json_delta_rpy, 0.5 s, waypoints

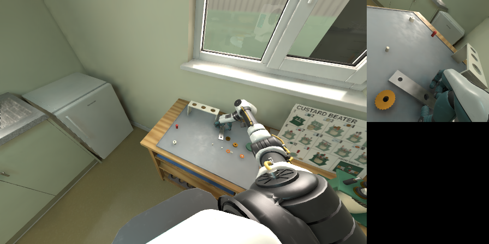R 439 -515 862, 0 0 -100, 67 74 0, 26, tips 16 19 107, 16 76 107, 6 43 74, -10 40 66, -22 39 60. Base. Head -25 48. Camera 63 -40 1542, 60 -28 -74, -42 -91 0

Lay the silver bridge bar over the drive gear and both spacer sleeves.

{"arm": {"position": {"x": -0.6, "y": 0.4, "z": -9.6}, "rotation": {"roll": -0.1, "pitch": 0.0, "yaw": 0.0}, "grip": 0.25, "thumb": {"thumb_x": 0.6, "thumb_y": 2.7, "thumb_z": -0.2}, "index": {"index_x": 0.1, "index_y": -2.1, "index_z": 0.2}, "middle": {"middle_x": 0.0, "middle_y": 0.0, "middle_z": 0.1}, "ring": {"ring_x": 0.0, "ring_y": -0.1, "ring_z": 0.5}, "little": {"little_x": 0.2, "little_y": 0.0, "little_z": 0.1}}}
